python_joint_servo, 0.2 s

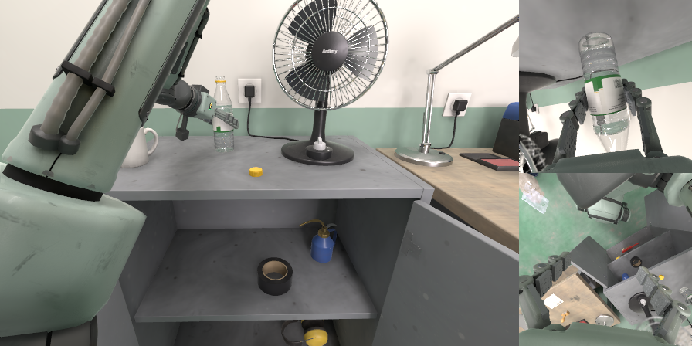R joints 163 6 -109 68 -19 111 -117, 330 43 1214, 0 0 -100, 0 100 0, 116. L joints 141 6 116 101 113 52 73, 576 636 984, 84 28 -47, -32 95 0, 57. Torso joints 228. Head 44 23. Camera 135 64 1125, 66 64 -39, 69 -72 0
right.servo_j([2.853, 0.101, -1.905, 1.187, -0.327, 1.933, -2.040])
right.gripper.move(0.116)
left.servo_j([2.467, 0.107, 2.031, 1.758, 1.969, 0.913, 1.273])
left.gripper.move(0.057)
torso.move(0.228)
head.move(0.768, 0.403)

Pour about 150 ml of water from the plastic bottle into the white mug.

left.servo_j([2.466, 0.107, 2.031, 1.759, 1.970, 0.912, 1.272])
left.gripper.move(0.051)
